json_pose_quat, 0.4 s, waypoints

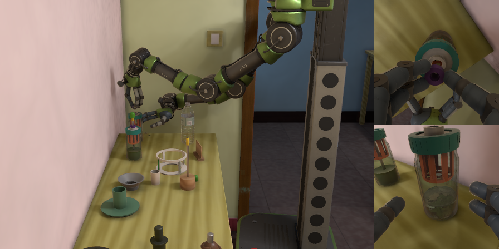R 685 -29 76, 60 77 -21, 79 -62 0, 75, tips 0 -46 145, 12 45 147, -12 46 146. L 730 19 181, -5 3 -100, 79 -62 -6, 14, tips 0 16 145, 12 -15 146, -12 -15 146. Camera 205 2053 823, 13 -93 -33, -99 -14 0
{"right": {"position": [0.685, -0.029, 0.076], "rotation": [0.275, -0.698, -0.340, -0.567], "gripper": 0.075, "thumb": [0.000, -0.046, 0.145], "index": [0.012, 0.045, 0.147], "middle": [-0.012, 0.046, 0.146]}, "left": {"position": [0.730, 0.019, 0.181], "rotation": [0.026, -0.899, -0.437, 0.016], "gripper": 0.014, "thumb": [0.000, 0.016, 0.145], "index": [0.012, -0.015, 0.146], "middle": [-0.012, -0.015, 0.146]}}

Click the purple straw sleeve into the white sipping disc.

{"right": {"position": [0.685, -0.029, 0.075], "index": [0.012, 0.046, 0.146]}, "left": {"position": [0.730, 0.020, 0.181], "gripper": 0.000, "thumb": [0.000, 0.008, 0.142], "index": [0.012, -0.008, 0.144], "middle": [-0.012, -0.011, 0.145]}}
